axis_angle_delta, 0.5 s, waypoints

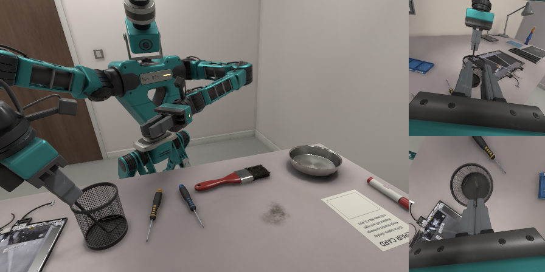R 460 -464 142, -7 32 -94, 98 20 -1, 5. L 409 -255 179, 22 -97 -9, -98 -22 0, 20. Camera 846 -504 369, -64 65 -41, 73 68 -7

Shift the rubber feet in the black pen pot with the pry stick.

right position: -0.6 0.3 1.0; rotation: 0.50 0.14 -0.85 4.2; gripper: 0.0
left position: 0.0 0.0 0.0; rotation: -0.38 0.12 -0.92 0.1
